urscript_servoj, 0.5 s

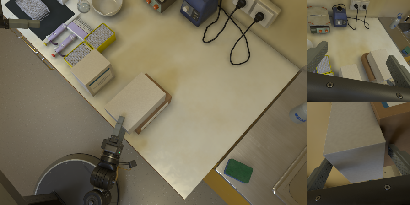R joints 1 22 -48 113 23 -12 -79, 495 -66 120, 89 46 0, 0 0 -100, 105. L joints 95 67 -55 138 -69 -13 -41, 515 268 467, 78 -43 -45, -45 -89 8, 110. Torso joints 880. Camera 421 -295 1060, 22 21 -95, 70 -71 1
servoj([0.0098, 0.3799, -0.8436, 1.9786, 0.3960, -0.2105, -1.3840]) # right
rq_move(13) # right
servoj([1.6653, 1.1621, -0.9668, 2.4132, -1.2104, -0.2278, -0.7110]) # left
rq_move(0) # left
set_torso([0.880])

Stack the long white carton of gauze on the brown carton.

servoj([-0.0431, 0.3854, -0.8562, 2.0252, 0.4211, -0.2017, -1.4302]) # right
rq_move(0) # right
servoj([1.6671, 1.1630, -0.9660, 2.4163, -1.2117, -0.2268, -0.7078]) # left
